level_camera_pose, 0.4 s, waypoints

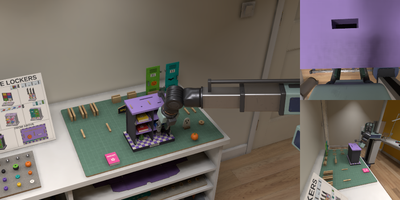R 68 996 1247, -16 91 37, 92 0 39, 24. Base. Camera 1095, 1 57 82, 100 -1 0
R517749562484591537592500539024 B500500500

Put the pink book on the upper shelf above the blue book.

R519747555484592537592500539024
